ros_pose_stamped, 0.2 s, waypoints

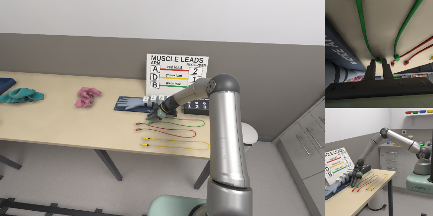R 573 301 18, -9 74 -67, -99 -12 0, 15. Base. Head 6 47. Camera 12 158 717, 68 7 -73, 10 -99 0
pose: {position: {x: 0.5726, y: 0.3007, z: 0.0175}, orientation: {x: -0.683, y: 0.606, z: 0.304, w: 0.272}}
gripper: {position: 0.0153}
base: {forward: 0.0000, left: 0.0000, turn_left: 0.000}
head: {pan: 0.102, tilt: 0.821}

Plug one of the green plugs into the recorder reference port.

pose: {position: {x: 0.5726, y: 0.3007, z: 0.0145}, orientation: {x: -0.683, y: 0.606, z: 0.304, w: 0.272}}
gripper: {position: 0.0114}
base: {forward: 0.0000, left: 0.0002, turn_left: 0.000}
